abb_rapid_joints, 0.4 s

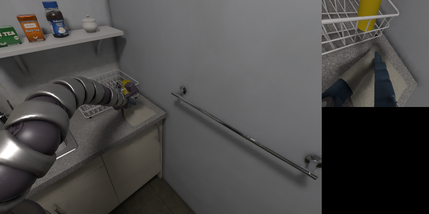R joints 7 22 -33 13 -148 0 -41, 707 469 948, 60 46 -66, 80 -39 46, 2. Torso joints 281. Camera 280 -316 1594, 52 60 -61, 76 -65 0
MoveAbsJ [7.2,22.2,-32.7,13.5,-148.1,-0.2,-41.2], vmax, fine, tool0;
g_MoveTo 1.7;
Set_torso [280.8];

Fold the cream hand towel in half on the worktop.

MoveAbsJ [13.5,27.4,-27.9,6.0,-150.8,-11.2,-56.0], vmax, fine, tool0;
g_MoveTo 0.0;
